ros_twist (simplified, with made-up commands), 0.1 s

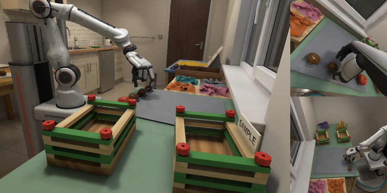R 481 73 73, 0 0 -100, 94 -33 0, 62, tips 21 25 176, 34 108 178, 9 108 178, -14 57 94, -31 55 85. Base. Camera 689 -908 347, -18 93 -32, 98 20 4

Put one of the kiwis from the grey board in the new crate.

twist: {linear: {x: -0.005, y: -0.001, z: -0.096}, angular: {x: 0.00, y: 0.00, z: 0.00}}
gripper: {position: 0.062}
thumb: {thumb_x: 0.000, thumb_y: 0.000, thumb_z: 0.000}
index: {index_x: 0.000, index_y: 0.000, index_z: 0.000}
middle: {middle_x: 0.000, middle_y: 0.000, middle_z: 0.000}
ring: {ring_x: 0.000, ring_y: 0.000, ring_z: 0.000}
little: {little_x: 0.000, little_y: 0.000, little_z: 0.000}
cmd_vel: {linear: {x: 0.000, y: 0.000}, angular: {z: 0.00}}
